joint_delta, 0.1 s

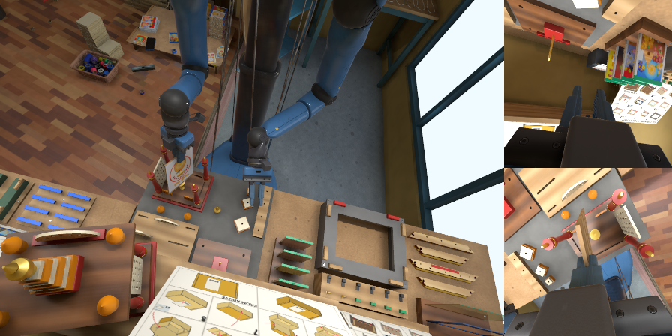R joints -9 -9 132 -2 -111 32, 393 -171 1055, 22 1 -98, -39 -92 -9, 4. L joints -39 -19 108 -55 -59 -110, 451 118 986, 84 22 -50, -26 97 0, 21. Torso joints 828. Base. Camera 764 65 1822, -47 1 -89, -22 97 13

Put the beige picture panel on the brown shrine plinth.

R495480510489501591496 L500500500500500500499 B500500500
